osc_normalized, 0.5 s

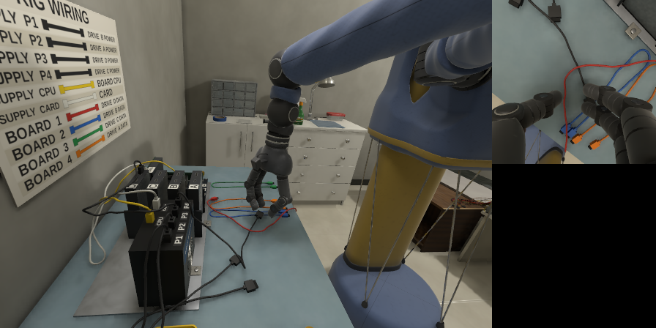R 272 -788 873, 8 -7 -99, -76 -65 -1, 29, tips 0 -29 177, 15 22 178, -15 22 178. Base. Camera 787 -902 1231, -91 9 -41, 7 100 7

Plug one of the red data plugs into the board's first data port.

[0.038, 0.074, -0.057, 0.083, 0.089, 0.091, 0.72, 0.000, 0.052, -0.007, 0.000, -0.023, -0.007, 0.000, -0.012, -0.008, 0.000, 0.000, 0.000]
